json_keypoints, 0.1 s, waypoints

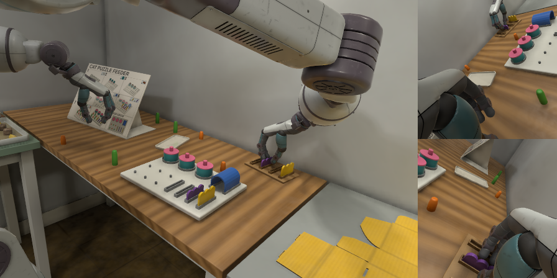R 770 -309 45, 3 6 -100, 32 94 7, 17, tips 21 39 153, 34 77 154, 9 77 154. L 482 277 136, 1 0 -100, -76 65 0, 30, tips 22 -33 153, 34 -83 155, 9 -84 154. Base. Camera -222 -571 473, 83 44 -35, 49 -87 8
{"right": {"points": [766.5, -316.3, 164.8, 764.1, -326.7, 43.8, 776.1, -291.3, 46.4], "thumb": [21.3, 39.3, 152.7], "index": [33.9, 77.2, 154.4], "middle": [8.7, 77.1, 154.1]}, "left": {"points": [480.7, 276.7, 255.7, 462.8, 293.4, 135.6, 500.9, 261.0, 135.8], "thumb": [21.8, -32.8, 153.4], "index": [33.7, -82.8, 154.5], "middle": [9.2, -83.7, 154.2]}, "base": [0.0, 0.0, 0.000]}

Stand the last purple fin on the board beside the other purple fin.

{"right": {"points": [766.5, -316.2, 164.5, 764.4, -325.7, 43.5, 775.8, -292.2, 45.9], "thumb": [21.3, 40.8, 152.7], "index": [33.9, 74.6, 154.4], "middle": [8.7, 74.6, 154.1]}, "left": {"points": [480.7, 276.4, 255.5, 463.0, 293.2, 135.4, 500.8, 260.8, 135.6], "thumb": [21.8, -33.1, 153.3], "index": [33.7, -82.6, 155.1], "middle": [9.2, -83.8, 154.2]}, "base": [-0.5, -0.2, 0.000]}
